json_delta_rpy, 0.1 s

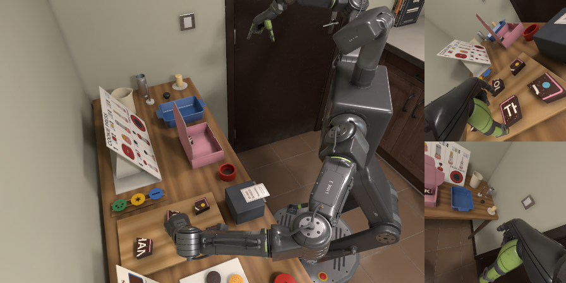R 436 -396 351, 0 0 -100, 100 0 0, 72, tips 15 -12 123, 15 106 124, 6 43 74, -10 40 66, -21 39 60. L 468 520 81, 15 -2 -99, -63 77 -11, 52, tips 15 -1 125, 15 -92 125, 7 -43 74, -10 -41 66, -21 -39 60. Base. Camera 174 921 942, 28 -67 -68, -94 -34 -6

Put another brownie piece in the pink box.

{"left": {"position": {"x": -0.6, "y": -0.3, "z": -7.9}, "grip": 0.49, "thumb": {"thumb_x": 0.0, "thumb_y": 2.1, "thumb_z": 0.0}}}
